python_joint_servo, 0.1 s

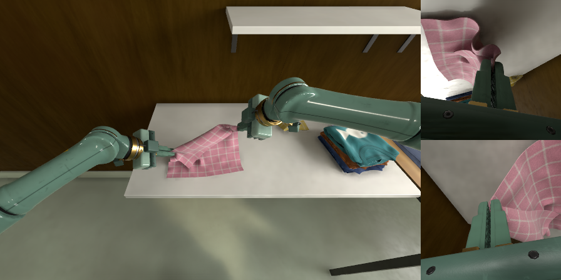R joints 93 41 -88 110 79 -71 4, 577 -100 908, 49 33 -81, -87 8 -49, 3. L joints 45 48 -47 111 80 -59 -30, 536 139 826, 42 -60 -68, 89 14 42, 3. Torso joints 247. Base. Head 0 48. Camera 184 0 1280, 67 0 -74, 0 -100 0
right.servo_j([1.621, 0.720, -1.533, 1.920, 1.385, -1.235, 0.077])
right.gripper.move(0.003)
left.servo_j([0.790, 0.832, -0.823, 1.934, 1.397, -1.035, -0.530])
left.gripper.move(0.003)
torso.move(0.247)
base.move(0.000, 0.000, 0.000)
head.move(0.002, 0.836)

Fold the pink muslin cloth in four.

right.servo_j([1.586, 0.704, -1.528, 1.853, 1.341, -1.174, -0.007])
right.gripper.move(0.000)
left.servo_j([0.783, 0.803, -0.823, 1.891, 1.349, -1.005, -0.553])
left.gripper.move(0.000)
